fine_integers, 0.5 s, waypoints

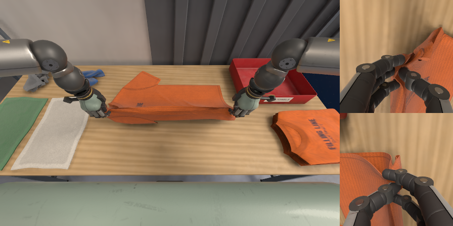R 472 -300 955, 12 0 -99, -99 -1 -12, 0, tips 0 -2 142, 23 -11 140, 0 13 150, -23 -4 143. L 466 302 954, 12 -1 -99, 99 0 12, 3, tips 0 12 144, 23 4 144, 0 -8 148, -23 1 144. Base. Head 0 57. Camera 124 0 1480, 54 0 -84, 0 -100 0
47166,-30029,95534,-21689,21476,-1382,0,0,-212,14179,2303,-1095,14021,0,1284,14974,-2303,-438,14330,46606,30156,95382,21589,21543,1224,297,0,1234,14429,2303,387,14433,0,-832,14800,-2303,91,14437,0,0,0,3,9996

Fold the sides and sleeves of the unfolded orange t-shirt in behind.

43622,-30165,92447,-21329,21212,-1870,0,0,1641,12899,2303,-1047,14002,0,-1070,13893,-2303,-975,13885,43051,30123,92399,21256,21337,1795,44,0,-1365,12932,2303,1435,13844,0,1020,13934,-2303,1032,13951,-7,-16,-1,-72,9989
